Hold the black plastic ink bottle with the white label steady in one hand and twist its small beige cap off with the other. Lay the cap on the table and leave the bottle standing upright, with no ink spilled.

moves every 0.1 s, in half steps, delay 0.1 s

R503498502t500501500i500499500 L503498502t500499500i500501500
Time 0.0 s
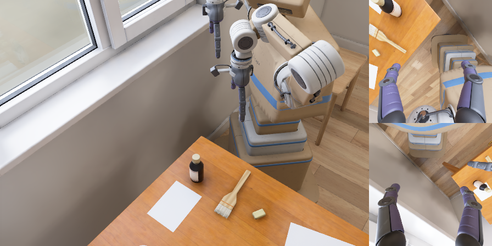C547 R520658493500600500509500400126t500426646i500574647e542612549 L536681443500600500491500600126t500575646i500426647e571614398

R503498502500506500500t500512500i500488500 L500498503503494500500t500488500i500512500
R500498503500514500500e491506496 L499498502510486497500i500512500e509506491
R499500502500528500500t500510499i500490499e485510497 L496500502519472491500t500490500i500511500
R497500500498546499500t500507499i500490499e483512496 L492500501529454486500t500493500i500511500
R496502502500556497500t500506500i500489500 L489500502536442481500t500494500i500511500
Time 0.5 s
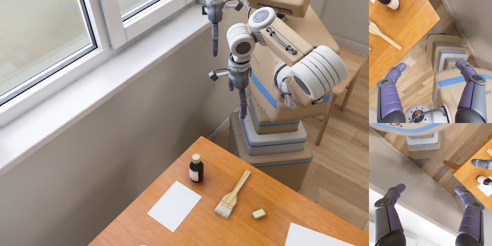C547 R520658492500600500489500401102t500440646i500558647e540613549 L535681443505599514471488595102t500560647i500441647e571618392

R496502502500560497500t500505500i500488500 L487498505538438478500t500495500i500504500
R498500503501560498500t500506500i500488500 L485496507534440473500t500494500i500504500
R497498505501562498500t500507500i500488500 L485494507532442469500t500499500i500509500
R495500504501562498500t500508500i500488500 L484492506531442463500t500483500i500533496
R495502504500560500500t500508500i500488500 L483490503531444460500t500498500i500499500
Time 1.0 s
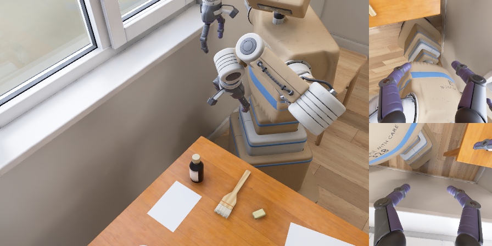C547 R518659492503600500437502423073t500451646i500540647e542612550 L531680445513586549421479558074t500550647i500459647e570633380

R496502502500558500500t500508500i500489500 L482490502527446458500t500501499i500490500
R497500505501558498500t500508500i500495500 L483490500526448457500
R495500504501558498500t500509500i500496500 L481488499524450453500
R495500504500560500500t500512500 L481488496523450450500
R495502504500560500500t500505499i500490498 L480488493523452447500
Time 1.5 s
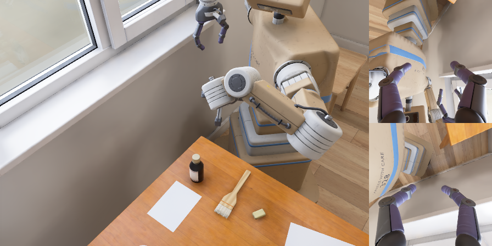C547 R516660493504600499406503467049t500465646i500530647e545610551 L525678445515565574401510511085t500551646i500450647e571645374

R495502504501560498500t500519495i500469489 L481488489521452446500
R495500504501560498500t500507499i500491498 L480490486519454445500
R494500505503560500500t500499502i500510503 L482492484518456444500
R495500507503558500500t500493503 L484492481519456442500
R495502507503558500500 L485494477519458442500
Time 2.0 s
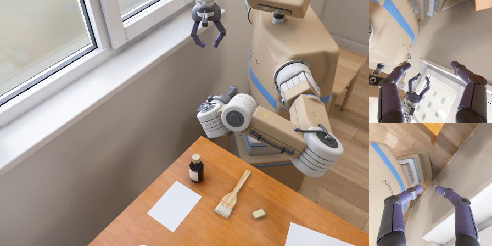C547 R514661493505600499403505523036t500472646i500524646e546609552 L520675441508544590422559478085t500551646i500450647e575657370

R494502505500558500500 L485496472519458442500
R494502505500558500500 L485500470518460439500
R494500505503560500500 L486502468518460439500
R494500505503560500500 L487506464520462438500
R495502507503558500500 L488508462520462441500
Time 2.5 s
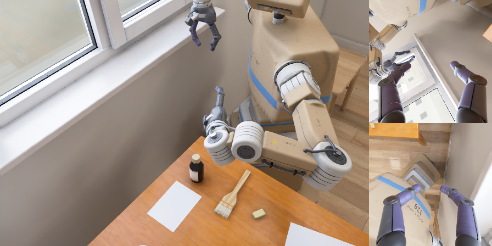C547 R512662494505600498430505571041t500471646i500529647e547609552 L515676431492526596476593473085t500551646i500450647e582668368

R494502508503558500500 L489512460520462441500
R493500507503558500500 L493518458522464442500
R493500507503560500500 L494522454524464439500e534532504
R493502507502558501500 L495526452524464441500e538526505
R494502508502560501500 L499532450526464440500e535530505
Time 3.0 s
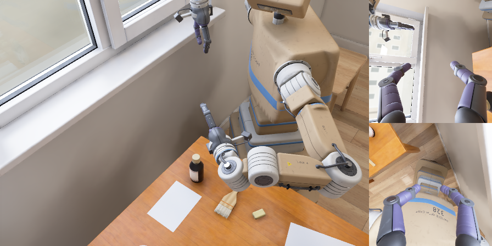C547 R509663495505600498478503597042t500471646i500529647e547609552 L511681419471516594536593495085t500551646i500450647e592677369

R494500508503560500500 L501538450527464441500e534534507
R494502508503558500500 L501542450529466442500
R493502510503558500500 L501550450530466443500
R493502510503558500500 L504556449533466443500
R493502510503558500500 L509562450532468444500
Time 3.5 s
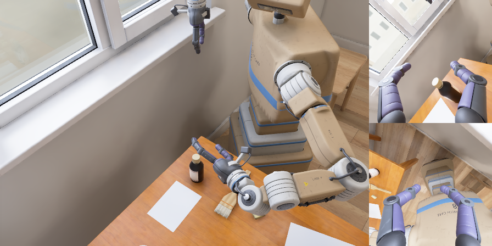C547 R507663497504600497533501595042t500471646i500529647e547609551 L511694404449512585574557536085t500551646i500450647e601687372

R493502510503560500500 L509570450535468444500
R493500510502556501500 L510572455534470448500
R494500508502550501500 L509568463531474453500
R497500508503538500500 L510554473524482463500
R498500506501524498500 L507534483516488477500
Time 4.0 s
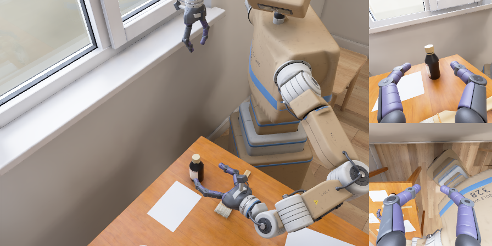C547 R505664498503600497572499569042t500471646i500529647e547610550 L513713392435515575576507565085t500551646i500450647e605693375

R501500506500512500500 L503518492508492489500
R502498504
hold
L503496502
hold
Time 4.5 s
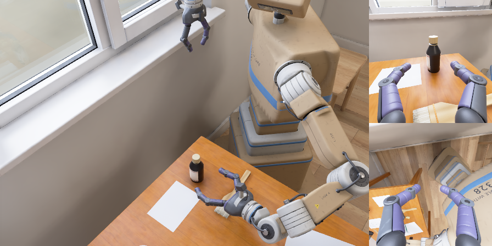C547 R505664499503600497576499565042t500471646i500529647e547610550 L513716391433515573574500567085t500551646i500450647e606694376

R502498504
hold
L502492504
hold
hold
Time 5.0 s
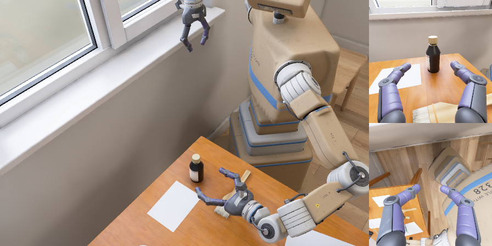C547 R505664499503600497576499565042t500471646i500529647e547610550 L513715391433515573574500567085t500551646i500450647e606694376

hold
L490504525500502500500t500496500i500501500
L476512547t500485499i500518499e493518503
L466514559t500496500i500504500
L462510557t500485499i500522498
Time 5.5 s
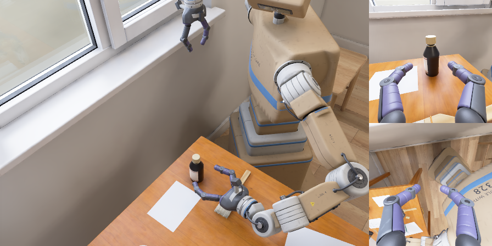C547 R505664499503600497576499565042t500471646i500529647e547610550 L508718399434515574575500566066t500542646i500459646e605698377

L469506544t500505500i500495500
L480502528t500506500i500493500
L492498514
hold
hold
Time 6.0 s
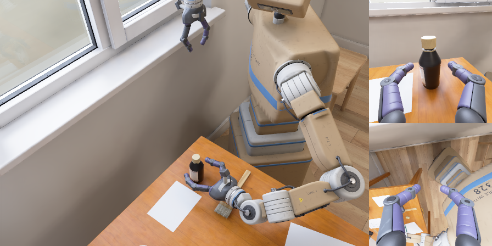C547 R505664499503600497576499565042t500471646i500529647e547610550 L503719405434515574575500567075t500546646i500455647e603701378

L502498501
hold
Lt500494500i500505500
hold
Lt500495500i500505500
